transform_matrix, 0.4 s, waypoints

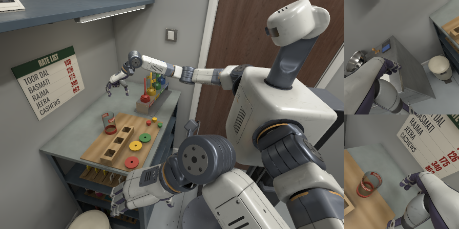R 691 -313 1074, 0 0 -100, 98 21 0, 80, tips 15 -1 124, 24 95 125, 6 94 126, -10 40 66, -21 39 60. L 400 310 1185, 0 0 -100, -100 0 0, 96, tips 15 12 123, 21 -106 124, 4 -106 125, -13 -107 122, -28 -104 102. Base. Camera 350 499 1589, 2 -79 -61, -99 -9 7
right matrix: -0.213 0.977 0.001 0.691 0.977 0.213 -0.004 -0.313 -0.004 0.000 -1.000 1.074; gripper: 0.080; thumb: 0.015 -0.001 0.124; index: 0.024 0.095 0.125; middle: 0.006 0.094 0.126; ring: -0.010 0.040 0.066; little: -0.021 0.039 0.060
left matrix: 0.001 -1.000 0.000 0.400 -1.000 -0.001 0.001 0.310 -0.001 0.000 -1.000 1.185; gripper: 0.096; thumb: 0.015 0.012 0.123; index: 0.021 -0.106 0.124; middle: 0.004 -0.106 0.125; ring: -0.013 -0.107 0.122; little: -0.028 -0.104 0.102
base: 0.000 0.000 0.000

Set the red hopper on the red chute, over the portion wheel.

right matrix: -0.513 0.859 0.002 0.732 0.859 0.513 0.002 -0.224 0.001 0.003 -1.000 1.012; thumb: 0.015 -0.001 0.125; index: 0.024 0.094 0.125; middle: 0.007 0.094 0.125
left matrix: 0.001 -1.000 0.000 0.400 -1.000 -0.001 -0.001 0.310 0.001 0.000 -1.000 1.185
